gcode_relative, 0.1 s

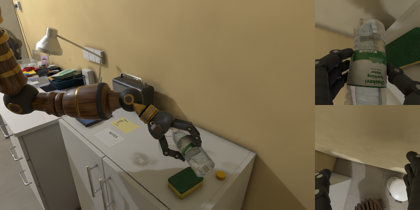R 461 -379 394, 52 -19 -83, -46 -88 -9, 126, tips 0 -75 145, 23 74 147, 0 74 147, -23 74 147. L 584 237 111, 77 -34 -54, -61 -14 -78, 54, tips 0 37 145, 23 -32 147, 0 -35 147, -23 -31 146. Camera 483 -253 503, 1 89 -45, 100 -1 0

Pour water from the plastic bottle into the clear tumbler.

T2 G91 G1 X0.1 Y0.1 Z2.1 A-1.1 B-0.6 C0.1 S38.9
